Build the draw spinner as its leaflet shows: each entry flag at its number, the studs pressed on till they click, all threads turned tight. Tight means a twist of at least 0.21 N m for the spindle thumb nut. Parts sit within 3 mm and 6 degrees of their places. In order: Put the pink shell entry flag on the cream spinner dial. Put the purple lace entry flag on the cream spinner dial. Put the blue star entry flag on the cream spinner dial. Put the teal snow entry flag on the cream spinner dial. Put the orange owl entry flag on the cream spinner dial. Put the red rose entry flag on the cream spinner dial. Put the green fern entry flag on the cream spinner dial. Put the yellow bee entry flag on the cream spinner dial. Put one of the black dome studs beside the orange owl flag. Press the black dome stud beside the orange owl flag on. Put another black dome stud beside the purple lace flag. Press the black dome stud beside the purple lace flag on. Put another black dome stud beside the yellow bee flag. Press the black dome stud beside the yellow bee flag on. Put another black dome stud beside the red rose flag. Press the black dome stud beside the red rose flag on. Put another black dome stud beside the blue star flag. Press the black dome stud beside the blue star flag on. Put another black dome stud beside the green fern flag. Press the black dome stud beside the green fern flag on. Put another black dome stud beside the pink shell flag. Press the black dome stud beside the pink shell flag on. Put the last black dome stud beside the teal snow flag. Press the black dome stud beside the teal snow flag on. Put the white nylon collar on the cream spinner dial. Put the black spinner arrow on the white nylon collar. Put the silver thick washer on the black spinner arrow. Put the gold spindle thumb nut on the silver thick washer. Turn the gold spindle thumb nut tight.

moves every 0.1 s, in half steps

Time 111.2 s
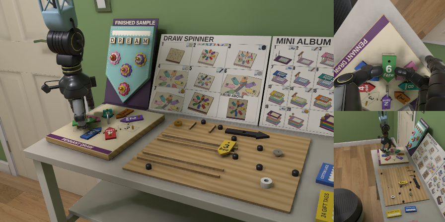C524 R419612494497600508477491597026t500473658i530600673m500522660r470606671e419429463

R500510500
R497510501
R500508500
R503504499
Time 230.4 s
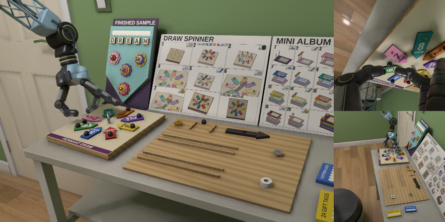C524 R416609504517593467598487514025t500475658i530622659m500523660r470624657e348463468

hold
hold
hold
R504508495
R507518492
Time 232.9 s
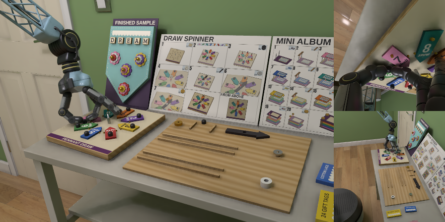C524 R418615502517593467598487514008t500482658i530618663m500514660r470617663e350467468

Ri500495504r500494505
hold
R500494500
R500484500i500499501r500499500
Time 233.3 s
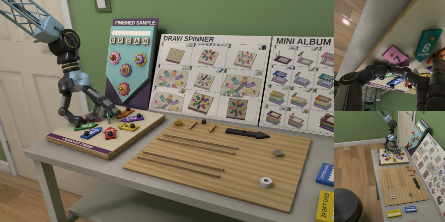C524 R418615502517593467598487514008t500482658i530614666m500514660r470612668e350466468

R500472500
R501466498
R501470498i500502498r500499500
R500478500
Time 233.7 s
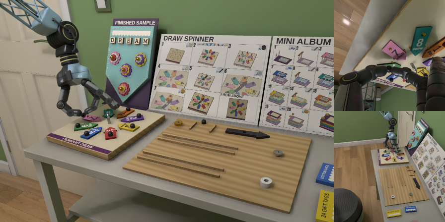C524 R418608502517593468598487514008t500482658i530614666m500514660r470611667e349461468

hold
hold
R500500500
hold
R503498499
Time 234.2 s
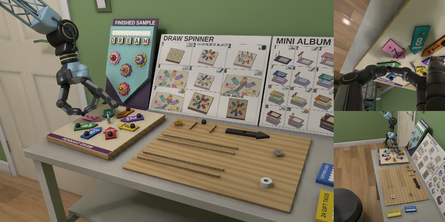C524 R418607502517593467598487514008t500482658i530612668m500514660r470610668e349460468

R511496493504502501500
R524494485508502501500
R545494470516504501500e527462507
R564494458520504502500
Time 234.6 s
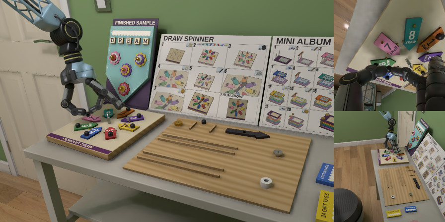C524 R425607498516596475599487511008t500482658i530611668m500514660r470610668e352455469

R575496451523504501500
R577496449525504502500e592430509
R570498451525504502500e591448506
R559498460521504500500e577460502
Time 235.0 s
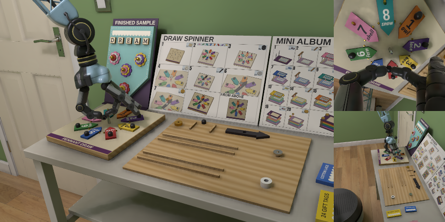C524 R440606488514599492599487506008t500482658i530611668m500514660r470610667e370442471

R549500465517504499500e571472500
R546498469515504500500e570472497
R548498469515502500500e590470493
R545500472515502500500e598468490
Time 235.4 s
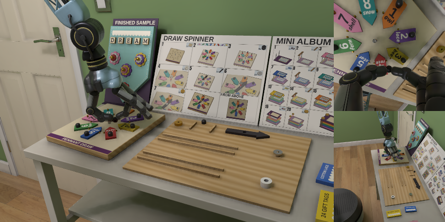C524 R450606482514599503599486502008t500482658i530611668m500514660r470610667e387435470

R543500472513502500500e590476487
R538500472513502500500e557490491
R538500472513502500500
R538500472515502500500
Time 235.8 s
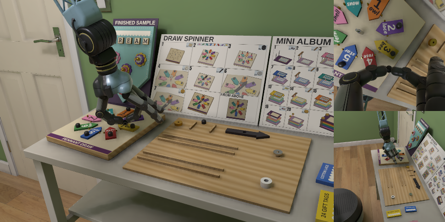C524 R458606477514599510599486499008t500482658i530611668m500514660r470610667e399433469

R548500467517504499500
R575500451525506500500
R596502436532506498500
R607502429537506497500
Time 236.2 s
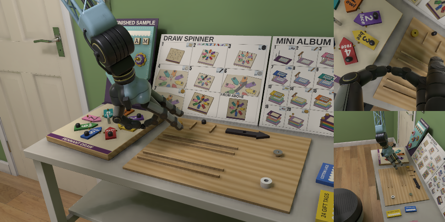C524 R476606466515594530599487492008t500482658i530611668m500514660r470610667e402444470

R605504429537506497500
R605508429536506499500
R597516433534506498500
R581528444528506497500
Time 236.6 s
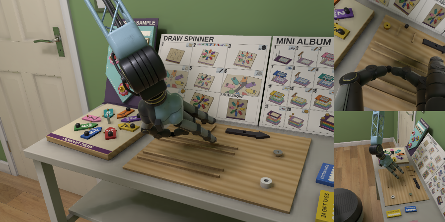C524 R498608452518584551598488485008t500482658i530611668m500514660r470610667e426458465

R558536458521504499500
R530536478513502500500
R511530491506502500500
R503524499
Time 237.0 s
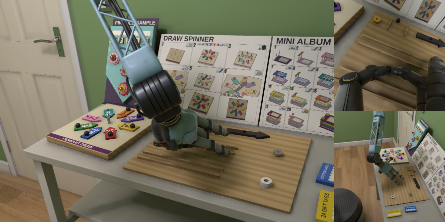C524 R504615448519580558598489483008t500482658i530611668m500514660r470610667e439469459

R500520500
R498516499
R498512499
R500508500
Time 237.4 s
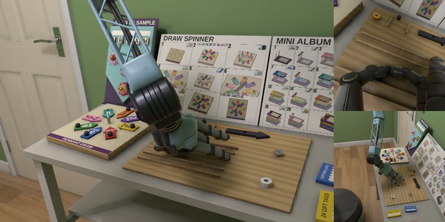C524 R504618448519579558598489483008t500482658i530611668m500514660r470611667e439472458

R500506500t500501500i500503498m500498499
Rt500501500i500501500m500499500
R500504500t500499500m500501500
hold
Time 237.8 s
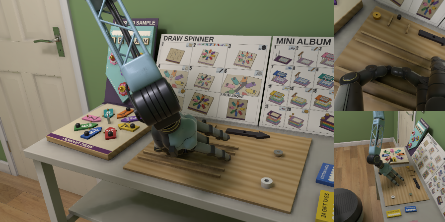C524 R504619448520580557598488483009t500482658i530612668m500514660r470612666e439473459

Rt500498500m500502500
Rt500498500m500502500
Rt500495500m500505500
Rt500493500i500505496m500507500r500505497
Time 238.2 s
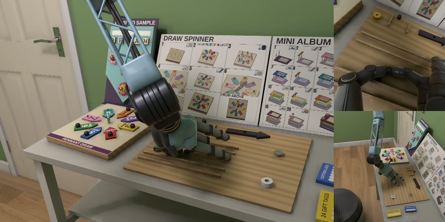C524 R504619448520580557598488483016t500479658i530612667m500518660r470612666e439473459

Rt500495500i500509493r500508494
Ri500510492r500510493
R500500500i500508494r500510492
Rr500505496
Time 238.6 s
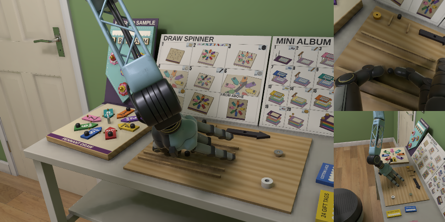C524 R504619448519580557598489482024t500475658i530623658m500523660r470625657e439473458

R500498500i500502498
R500496500
R500490500i500503497
R500480500i500504496
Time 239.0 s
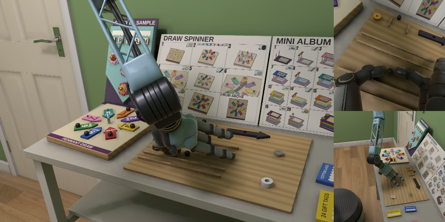C524 R504618448519580558598489482025t500475658i530621660m500523660r470623658e439472458

R500478500
hold
R498498499i500503497
hold
hold
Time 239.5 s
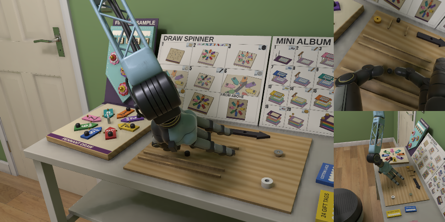C524 R504615448519580558598489482025t500475658i530621660m500523660r470623658e439469459

R502490501498498499500
R503480499494494500500i500503497
R503476497489488501500e487480508
R503480497484482503500e485488508
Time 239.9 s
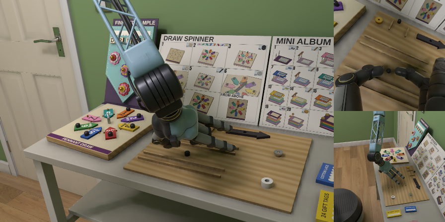C524 R504612448516582555599489488025t500475658i530620661m500523660r470623658e437467460

R506484496480476502500i500503497
R506488496477474501500
R506494496475472500500i500503497
R506494496475472500500i500503497
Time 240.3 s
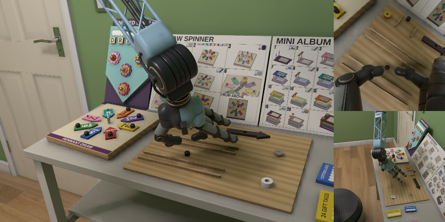C524 R505610446506590543599489508025t500475658i530618663m500523660r470623658e433465462

R506496496475472498500i500506494
R504498495474472496500
R503500497475472494500e455518517
R503498497475474494500
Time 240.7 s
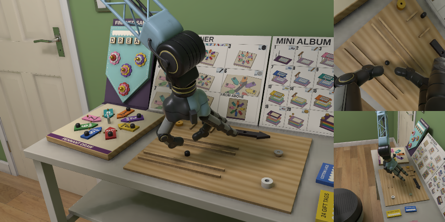C524 R506609445501596526595490531025t500475658i530619662m500523660r470623658e426467465

R503498497475474494500
R504500495477474493500
R503500497480476491500
R501500498482480492500e459524510
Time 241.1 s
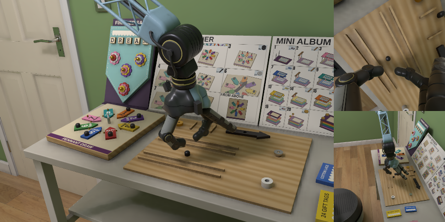C524 R507609444503599510586493550025t500475658i530619662m500523660r470623658e418470467

R501500498487486494500
R501502498493492496500
R503500499497496497500
hold
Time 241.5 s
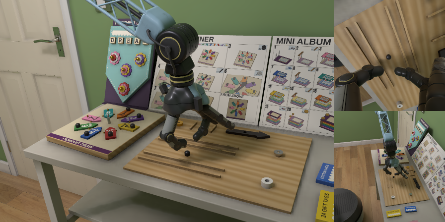C524 R507609443506600504582493557025t500475658i530619662m500523660r470623658e413473468

hold
hold
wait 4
R500498500
Re497504501
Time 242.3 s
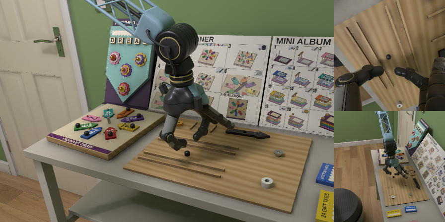C524 R507609443506600504582493557025t500475658i530619662m500523660r470623658e413473468

Re495506503
Re495506503
Re495506503
Re494508504
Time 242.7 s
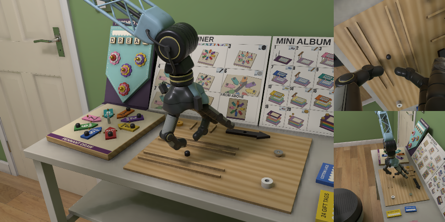C524 R507609443506600504582493557025t500475658i530619662m500523660r470623658e412474469

Re492510504
R500498500e494510504
Re495510503
Re495510503
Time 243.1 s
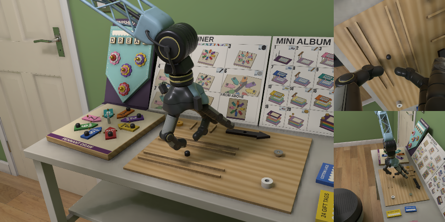C524 R507609443506600504582493557025t500475658i530619662m500523660r470623658e410477469

R500498500e495510503
Re491512503
Re491516503
Re493514502
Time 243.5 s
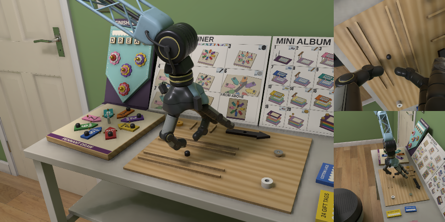C524 R507609443506600504582493557025t500475658i530619662m500523660r470623658e409479470

Re496506499
Re498508499
Re494514500
R500498500e489514501
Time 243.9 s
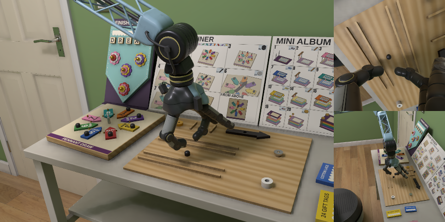C524 R507609443506600504582493557025t500475658i530619662m500523660r470623658e407482470

Re492518499
Re492518499
Re492516499
R498502499e492512499
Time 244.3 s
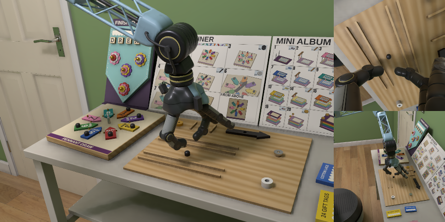C524 R507609443506600504582493557025t500475658i530619662m500523660r470623658e405485470

Re496512499
Re496510499
hold
Re498508499
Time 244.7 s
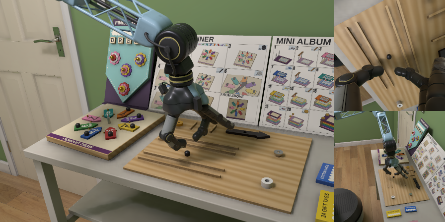C524 R507609443506600504582493557025t500475658i530619662m500523660r470623658e404487470

hold
Re498506499
hold
hold
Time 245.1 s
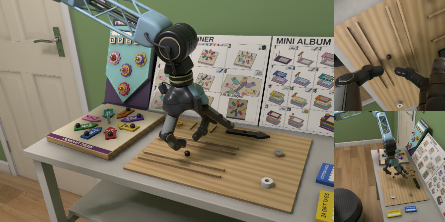C524 R507609443506600504582493557025t500475658i530619662m500523660r470623658e404488470

hold
hold
Re507494498
Re518462491
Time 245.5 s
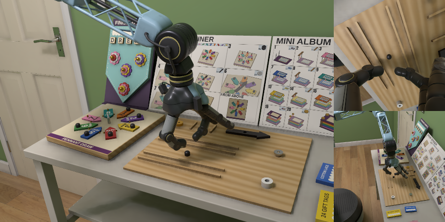C524 R507609443506600504582493557025t500475658i530619662m500523660r470623658e404487470

Re535436482
Re539428477
Re540428473
R500500500e543434470
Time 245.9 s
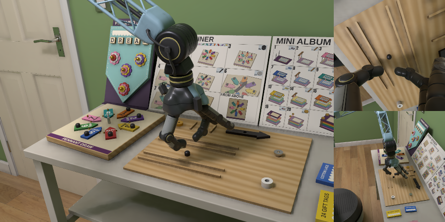C524 R507609443506600504582493557025t500475658i530619662m500523660r470623658e412473465

Re544436468
Re545440466
Re543444465
Re543448463
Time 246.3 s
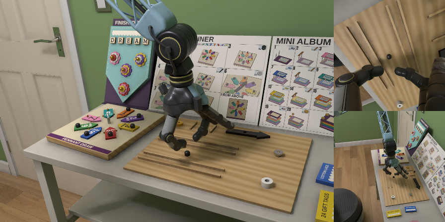C524 R507609443506600504582493557025t500475658i530619662m500523660r470623658e422460458

Re544452462
Re542456461
Re542460461
Re540464460
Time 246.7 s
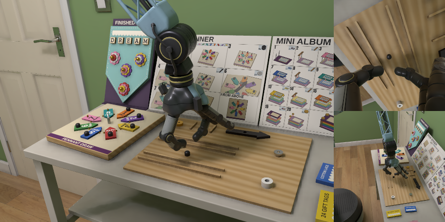C524 R507609443506600504582493557025t500475658i530619662m500523660r470623658e431450450

R502498501e540466460
Re540470460
Re538472462
Re536476461
